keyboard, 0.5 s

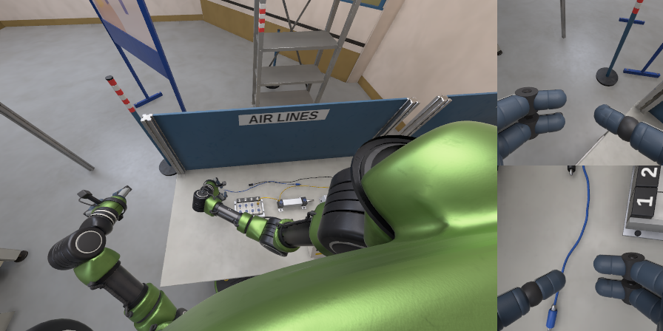R -142 863 395, 37 88 30, 34 17 -92, 24, tips 0 -21 129, 12 20 131, -12 20 131. L -484 549 221, -63 57 52, 63 -1 77, 24, tips 0 21 129, 12 -20 130, -12 -20 130. Base. Camera 949, 0 84 55, 100 0 0

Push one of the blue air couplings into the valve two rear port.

R> a65 f14 w27 k11 e12 j21
